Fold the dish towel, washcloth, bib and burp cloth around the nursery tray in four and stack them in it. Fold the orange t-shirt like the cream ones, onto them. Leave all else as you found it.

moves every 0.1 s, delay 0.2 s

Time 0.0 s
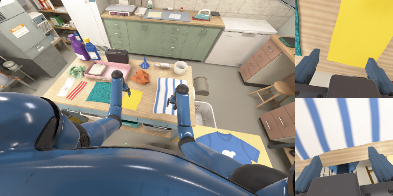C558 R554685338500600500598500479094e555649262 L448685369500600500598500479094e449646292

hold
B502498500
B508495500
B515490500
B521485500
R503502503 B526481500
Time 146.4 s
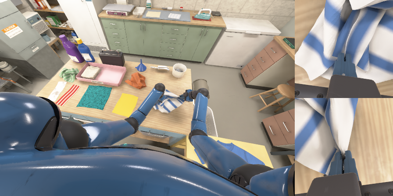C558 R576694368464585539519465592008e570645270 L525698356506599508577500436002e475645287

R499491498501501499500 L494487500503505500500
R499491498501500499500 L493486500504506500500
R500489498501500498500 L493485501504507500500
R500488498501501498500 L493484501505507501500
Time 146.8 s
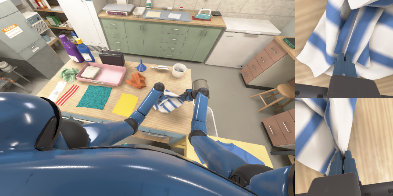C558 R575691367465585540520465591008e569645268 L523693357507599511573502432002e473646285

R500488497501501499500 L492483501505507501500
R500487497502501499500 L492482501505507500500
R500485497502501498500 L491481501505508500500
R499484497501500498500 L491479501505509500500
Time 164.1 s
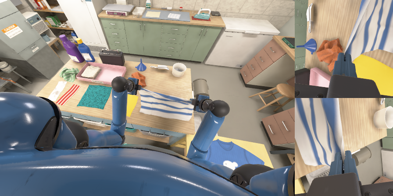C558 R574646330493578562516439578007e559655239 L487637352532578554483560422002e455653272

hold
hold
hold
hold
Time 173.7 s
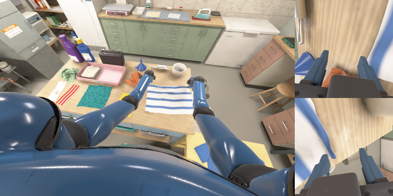C558 R602690404511582557517442580060e574625295 L510689421512581557483558420060e474627314

R495486497 L503486495
R494486497 L503487494
R495490497 L502490495
R498494499 L501494498
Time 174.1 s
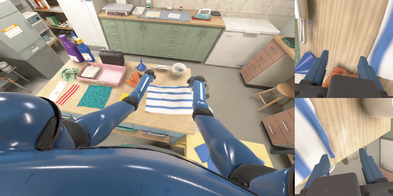C558 R601686403511582557517442580060e573627293 L511686420512581557483558421060e474629312

L501498499
R500500500
L500500500
hold
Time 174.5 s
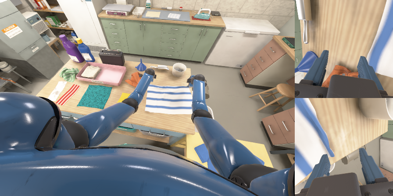C558 R600684403511582557517442580060e572628293 L511684419512581557483558421060e474629311

hold
R500500493498499500500 L499500490497499500500
R499500486495499500497 L497501481494499500497
R499501483493499501500 L497501475493499501500
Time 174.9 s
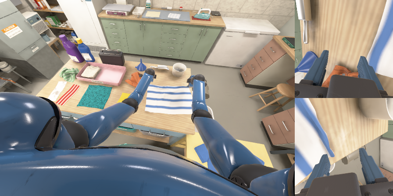C558 R600684401511582556516443581060e572629292 L511684417511582556484557419060e474630310

R499501481492498501500 L496501473492499502500
R498502479490497501500 L496503471491499502500
R498503478489498502500 L496504470490499502500
R498504478489498502500 L495504470489498502500
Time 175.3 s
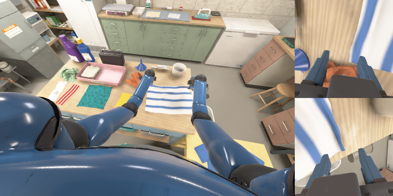C558 R599685392508590543514456589057e572631290 L509685404508589544484545412057e473635305

R498505478489497502497 L495504470488498502497
R499505478488497501500 L496505470487498502500
R499505478488497501500 L496506471487498502500
R498506480488497502500 L496507473487499502500
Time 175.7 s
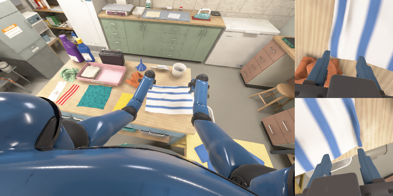C558 R599687383505595530512470595054e573631289 L507687392505595530485530406054e472638302

R498507481487497502496 L496507475487499502497
R498507483487497502500 L497507479488498502500
R497507485488498502500 L497507482488498502500
R498507487490498501500 L497508485490499501500
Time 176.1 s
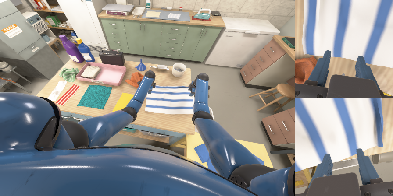C558 R598690375501599511508489599050e574628292 L506690381502599511487511401051e472638301

R498509489493498501500 L497509488493499501500
R498510491 L498511490
R498512492499500500500 L499512492
R499514494 L499513494
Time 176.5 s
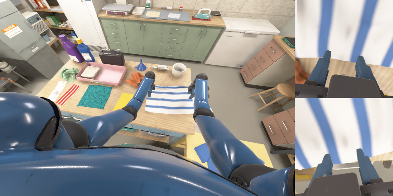C558 R597695369500600500506500600050e574627293 L505695375500600500488500401051e472637302

R499514496 L499513496500500500500
R499513497 L499513497
R499511498 L500511498
R500506499 L500506499
